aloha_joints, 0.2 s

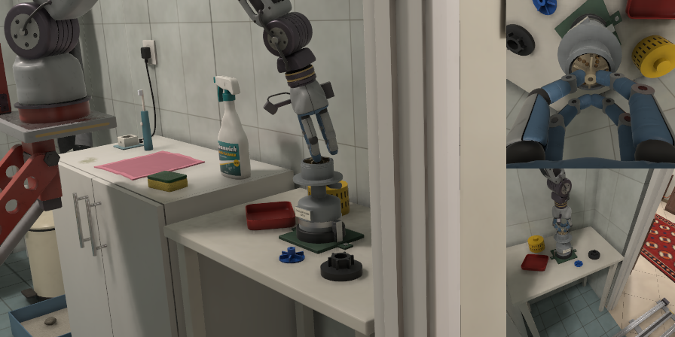R joints 55 48 99 17 22 -131, 581 -503 190, 21 -11 -97, 49 87 0, 9, tips 19 -12 146, 18 13 145, -18 5 145, -18 -4 145. Torso joints 553. Base. Camera -301 -1610 525, 52 82 -25, 83 -55 -8
[0.953, 0.840, 1.721, 0.294, 0.378, -2.279, 0.07, 0.019, -0.012, 0.146, 0.018, 0.013, 0.145, -0.018, 0.005, 0.145, -0.018, -0.004, 0.145, 0.553, 0.000, 0.000, 0.000]

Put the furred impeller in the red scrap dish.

[0.952, 0.817, 1.721, 0.278, 0.399, -2.260, 0.00, 0.019, 0.011, 0.133, 0.018, -0.015, 0.129, -0.018, -0.026, 0.124, -0.018, 0.026, 0.124, 0.553, 0.000, 0.000, 0.000]
